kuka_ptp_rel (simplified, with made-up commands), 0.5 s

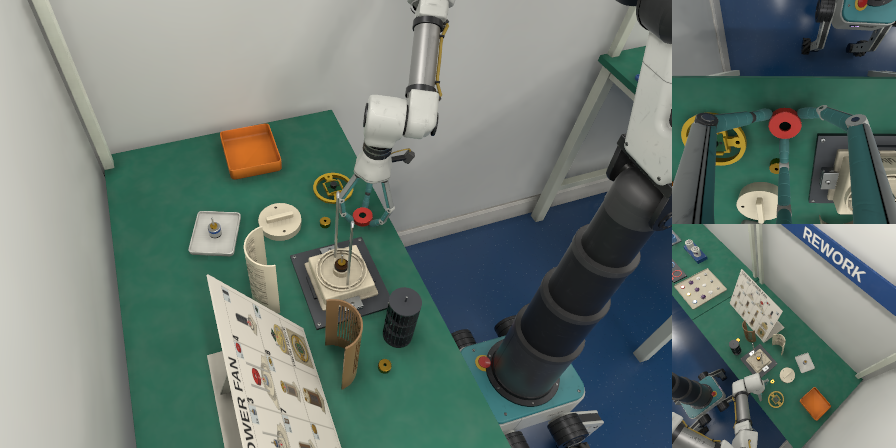R joints 52 67 -104 119 43 -56 6, 378 -321 12, 7 0 -100, 46 89 3, 42, tips 0 -26 198, 23 15 199, -25 15 199. Torso joints 534. Base. Camera 701 428 979, -20 -60 -78, -96 29 3

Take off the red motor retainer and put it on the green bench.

GRIP(60.7)
SET_thumb({thumb_x 0.0, thumb_y -11.3, thumb_z 1.6})
SET_index({index_x 10.1, index_y 4.4, index_z 0.4})
SET_middle({middle_x -7.9, middle_y 4.8, middle_z 0.5})
